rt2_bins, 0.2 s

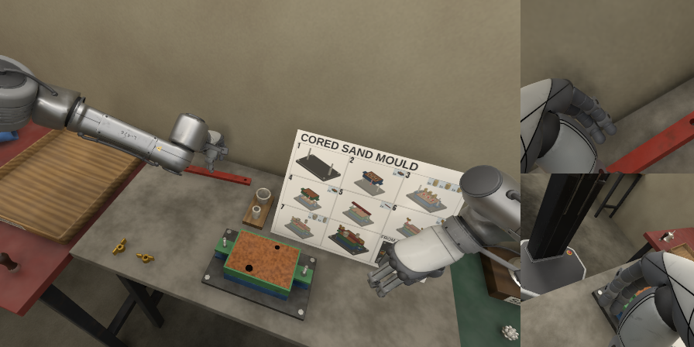R 502 -438 167, 0 0 -100, -50 87 0, 48, tips 13 19 134, 26 83 135, 7 83 135, -11 44 71. L 766 76 62, 0 0 -100, -100 -10 0, 42, tips 14 -21 134, 26 -80 136, 7 -79 136, -11 -44 71. Base. Camera 198 -219 707, 66 17 -73, 32 -94 7

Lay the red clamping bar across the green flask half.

0 128 128 128 128 128 128 137 128 128 128 128 128 128 128 128 128 128 128 128 128 128 128 128 128 128 185 128 123 127 128 131 128 128 131 127 128 128 127 128 128 128
